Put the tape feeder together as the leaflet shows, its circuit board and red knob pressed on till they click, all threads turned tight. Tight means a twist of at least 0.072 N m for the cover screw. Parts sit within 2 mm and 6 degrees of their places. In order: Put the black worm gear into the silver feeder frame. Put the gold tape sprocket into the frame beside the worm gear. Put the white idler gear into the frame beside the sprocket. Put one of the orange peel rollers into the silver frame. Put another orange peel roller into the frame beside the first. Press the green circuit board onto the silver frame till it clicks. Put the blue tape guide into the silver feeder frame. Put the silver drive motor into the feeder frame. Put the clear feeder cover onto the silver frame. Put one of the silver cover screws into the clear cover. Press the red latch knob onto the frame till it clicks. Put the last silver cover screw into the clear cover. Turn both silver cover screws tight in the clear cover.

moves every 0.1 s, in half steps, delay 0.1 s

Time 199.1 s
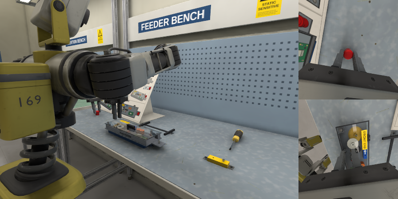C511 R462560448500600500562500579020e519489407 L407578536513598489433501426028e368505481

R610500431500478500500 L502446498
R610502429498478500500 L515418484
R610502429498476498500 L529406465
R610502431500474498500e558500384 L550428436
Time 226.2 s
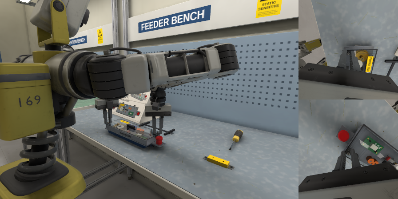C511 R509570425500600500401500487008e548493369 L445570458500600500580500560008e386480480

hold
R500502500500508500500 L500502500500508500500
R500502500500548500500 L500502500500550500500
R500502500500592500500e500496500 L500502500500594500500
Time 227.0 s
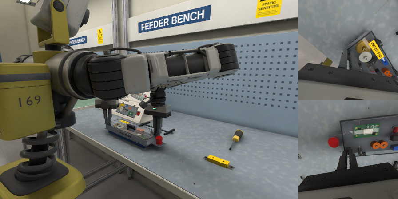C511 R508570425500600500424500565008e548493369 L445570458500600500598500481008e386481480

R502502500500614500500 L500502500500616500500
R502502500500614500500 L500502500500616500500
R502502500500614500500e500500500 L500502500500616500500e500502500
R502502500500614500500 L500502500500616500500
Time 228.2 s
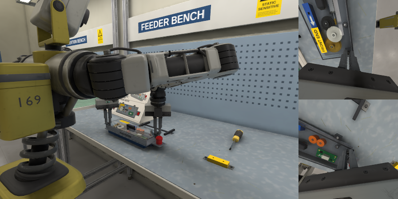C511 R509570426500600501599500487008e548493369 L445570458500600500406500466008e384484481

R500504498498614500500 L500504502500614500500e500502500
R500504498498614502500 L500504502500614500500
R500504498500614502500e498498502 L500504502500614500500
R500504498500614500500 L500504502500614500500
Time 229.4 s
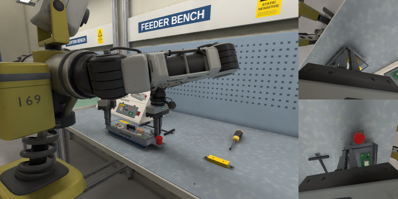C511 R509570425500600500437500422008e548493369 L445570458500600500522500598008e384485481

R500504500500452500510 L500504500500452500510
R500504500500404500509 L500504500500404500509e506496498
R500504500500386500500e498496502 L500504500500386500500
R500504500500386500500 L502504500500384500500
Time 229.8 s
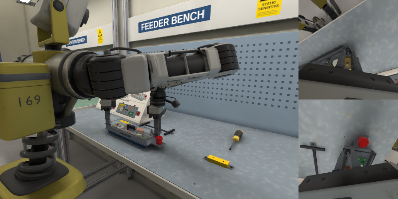C511 R509570425500600500478500402017e548493369 L445570458500600500477500597017e384485481

R502504500500386498500 L502504502500384500500
R504504500500386500500 L502504502500384500500e502498500
R504504502500386500500 L502502504500384500500
R502502502500386500500 L500502504500386500500
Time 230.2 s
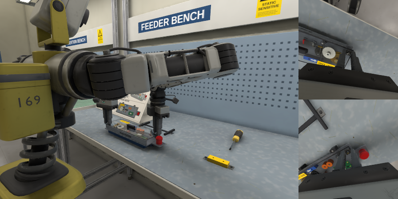C511 R508570425500600500560500420017e548493369 L445570458500600500411500545017e384484481

R500502502500386500500e498496502 L502502502500386500500e502496500
R500502502500386500500 L500502500500386500500
R500502500500386500500 L500502500500386500500
R500502500500386500500 L500502500500386500500e504494498
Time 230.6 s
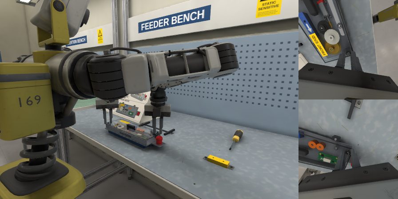C511 R509570425500600500600500493017e548493369 L445570458500600500408500462017e384484481

R500502500500386500500 L500502502500386500500
R500502500500386500500e500496500 L500502500500386500500
R500502500500386500500 L500502500500386500500
R500502500500386500500 L500502500500386500500
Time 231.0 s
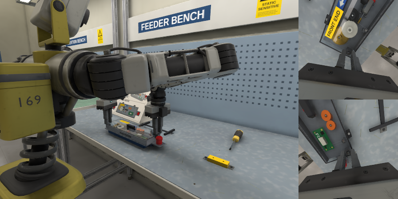C511 R509570425500600500570500571017e548493369 L445570459500600500469500405017e385483480

R500502498500388500500 L500502500500386500500e504496498
R502502500500388500500e498498502 L500502500500386500500
R502502500500386500500 L500502500500386500500
R502502500500386500500 L502502500500386500500
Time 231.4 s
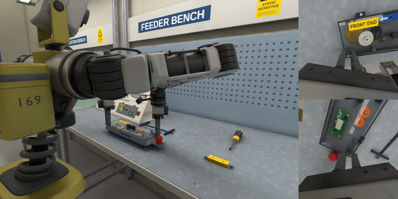C511 R509570425500600500493500600017e548493369 L445570458500600500552500415017e385482480

R502502500500386500500 L502502500500386500500e506494498
R500502500500386500500e500496500 L502502500500386500500
R502502502500386500500 L500502500500386500500
R500502502500386500500 L500502502500386500500
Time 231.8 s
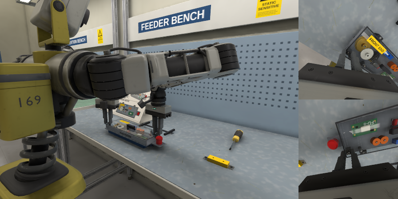C511 R509570425500600500419500559017e548493369 L446570458500600500599500484017e386481480

R500502502500386500500 L500502500500386500500
R500502500500394500483e498498502 L500502500500394500483e504492498
R500502500500434500500 L500502500500434500500
L500502500500476500500
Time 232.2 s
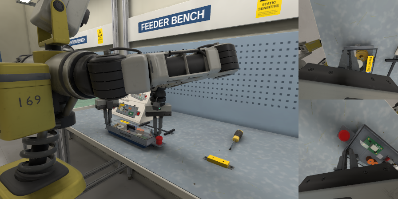C511 R509570425500600500401500484008e548493369 L445570458500600500581500559008e386480480

hold
R500504502500508500500 L500502500500508500500
R500504502500548500500 L500502500500548500500
R500504500500592500500 L500504500500592500500
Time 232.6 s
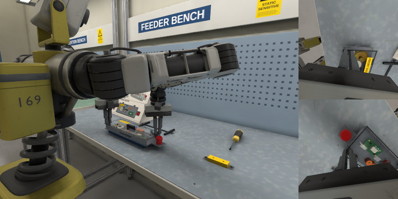C511 R509570425500600500401500487008e548493369 L445570458500600500582500557008e386479480

R500504500500612500500e500498500 L500504500500612500500e500506502
R500504502500614500500 L500504500500616500500
R502504502500616500500 L500504500500616500500
R502504500500616500500 L500504500500616500500
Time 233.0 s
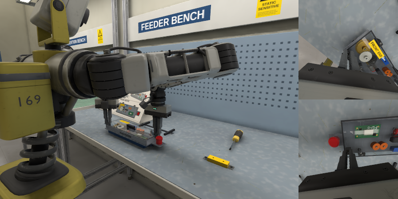C511 R508570425500600500422500562008e548493369 L445570458500600500598500479008e386481480

R502504500500616500500e500498500 L500504500500616500500e500502500
R502504500500616500500 L500504500500616500500
R502504500500616500500 L500504500500616500500
R502504500500616500500 L500504500500616500500
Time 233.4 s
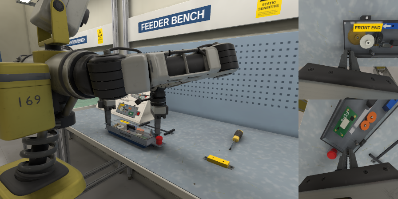C511 R508570425500600500496500600008e548493369 L445570458500600500548500412008e385482480

R502504500500618500500e500498500 L500504500500616500500e500504500
R502504498500618500500 L500504500500616500500
R502504498500616500500 L500504500500616500500
R502504498500616500500 L500504500500616500500e498504502
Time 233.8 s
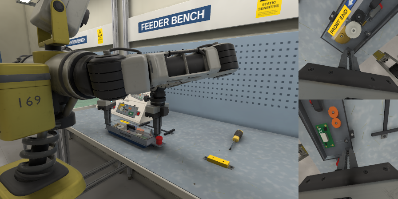C511 R508570426500600500573500568008e548493369 L445570458500600500465500406008e385483480

R502504498500616500500 L500504500500616500500
R502504498500616500500e500500500 L500504500500616500500
R502504498500616500500 L500504502500616500500
R500504498498616500500e500498502 L500504502500616500500e500502500
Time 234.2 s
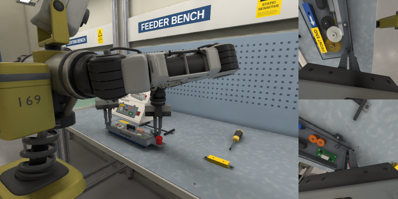C511 R509570426500600501599500489008e548493369 L445570458500600500406500466008e384484481

R500504498498616500500 L500504502500614500500
R500504498500616500500 L500504502500614500500
R500504498500616500500e500500500 L500504502500616500500e502502500
R500506498500618500500 L500504500500616500500
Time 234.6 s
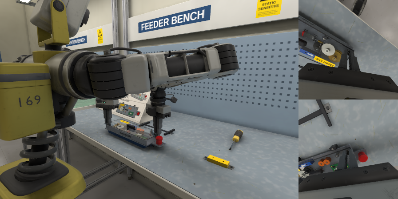C511 R509570426500600500557500418008e548493369 L445570458500600500413500549008e384484481

R500506498500618502500 L500504500500616500500
R498506498500616502500e500500500 L500504500500616500500
R498506498500616500500 L500504500500616500500
R498506500500608500500 L500504500500608500500e502502500
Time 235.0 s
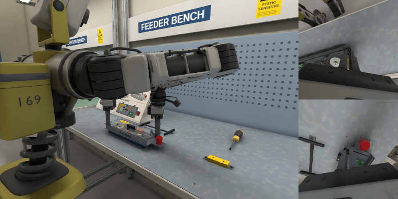C511 R509570425500600500475500403008e548493369 L445570458500600500480500598008e384485481

R500506500500568500500 L500504500500568500500
R500506500500526500500
L500504500500506500500
hold
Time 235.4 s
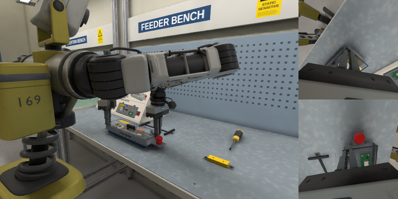C511 R509570425500600500439500421008e548493369 L445570458500600500520500598008e384485481

hold
R500506500500454500510 L500504500500452500510
R500506500500408500509e500498502 L500504500500402500509e500500500
R500506498500390500500 L500504500500386500500
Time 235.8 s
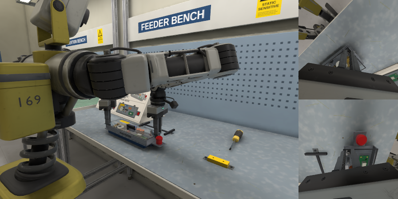C511 R509570425500600500459500409018e548493369 L445570459500600500497500600017e384485481

R502504500500388500500 L502504500500384500500e502496500
R504504500500388500500 L504504502500384500500
R504504502500388498500 L502504502500384500500
R500504500500386498500e498498502 L500504502500384500500e502496500
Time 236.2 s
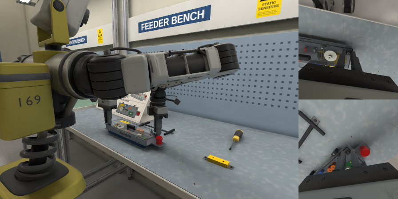C511 R509570425500600500540500408017e548493369 L446570458500600500422500562017e384484481

R500504502500386500500 L500504502500384500500
R500504500500388500500 L500504500500384500500
R500504498500388500500 L500504500500384500500e500498500
R500504500500386500500 L500504500500382500500
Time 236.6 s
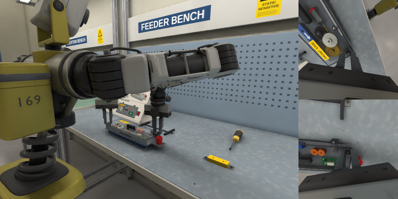C511 R509570425500600500595500470017e548493369 L445570458500600500402500480017e384484481

R500504500500386500500e498496502 L500504500500382500500e506494498
R502504500500388500500 L500504500500384500500
R500504502500388500500 L500504502500384500500
R500504500500388500500 L500504502500384500500
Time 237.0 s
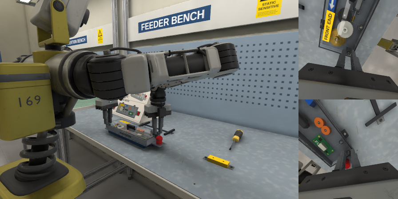C511 R509570425500600500585500552017e548493369 L445570458500600500453500412017e385483480

R500504500500386500500e500498502 L502504500500384500500e506494498
R500504502500386500500 L500504500500384500500
R502504502500388500500 L500504500500384500500
R502504500500388500500 L502504502500384500500
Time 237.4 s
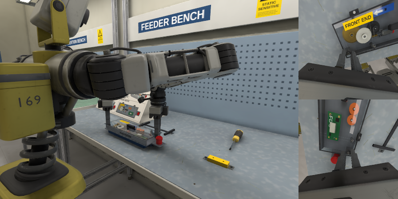C511 R509570425500600500517500599017e548493369 L445570458500600500538500407017e385482480

R500504500500386500500e500498500 L502504502500384500500e506494498
R502504502500386500500 L502504500500384500500
R500504502500388500500 L500504500500384500500
R500504500500388500500 L500504502500384500500e506492498
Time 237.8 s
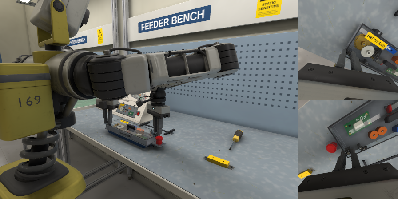C511 R509570425500600500437500578017e548493369 L445570458500600500595500469017e385481480

R502504500500386500500 L500504502500384500500
R502504500500388500500e500498500 L502504500500384500500
R500504502500396500483 L500504500500390500483
R500504502500434500500 L502504502500432500500
